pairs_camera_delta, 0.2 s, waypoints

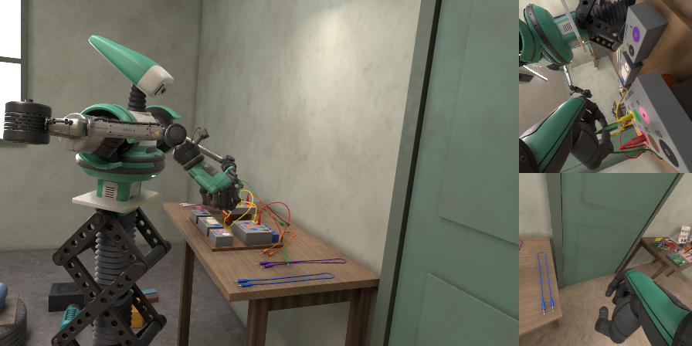R -101 96 1075, 2 91 42, 91 16 -38, 10, tips 17 29 106, 18 65 108, 7 44 74, -10 40 66, -21 39 59. L -88 71 1850, 69 52 -50, 60 -4 80, 0, tips 17 -36 106, 19 -56 109, 7 -45 63, -10 -43 56, -22 -42 51. Base. Camera 545, 9 -98 -16

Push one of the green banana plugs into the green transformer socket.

R: position x=+0 y=+0 z=+0 rotation rx=+0.0 ry=+0.0 rz=-0.1 thumb thumb_x=+0 thumb_y=+0 thumb_z=+0 index index_x=+0 index_y=+1 index_z=+0 middle middle_x=+0 middle_y=+0 middle_z=-1 ring ring_x=+0 ring_y=+0 ring_z=+0 little little_x=+0 little_y=+0 little_z=+0 | L: position x=-5 y=+19 z=+2 rotation rx=-0.1 ry=+0.1 rz=-0.7 grip=+1 thumb thumb_x=+3 thumb_y=-24 thumb_z=-16 index index_x=+6 index_y=+25 index_z=-22 middle middle_x=+0 middle_y=+0 middle_z=+0 ring ring_x=+0 ring_y=+1 ring_z=+0 little little_x=+0 little_y=+0 little_z=+0 | base forward=+0 left=+0 turn_left=+0.0
